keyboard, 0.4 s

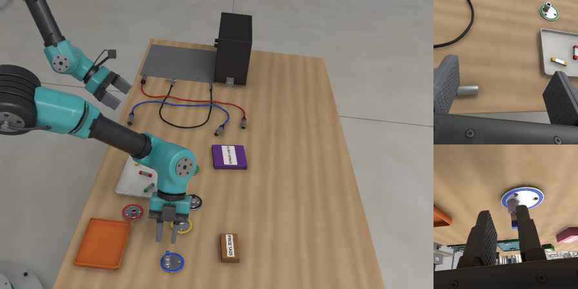R -40 891 756, -4 90 -43, 100 3 -3, 25. L -232 814 1252, 84 51 -19, -19 -5 -98, 94. Camera 949, 6 62 79, 100 -9 0

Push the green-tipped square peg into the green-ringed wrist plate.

R> a12 r17 w42 i16 e3
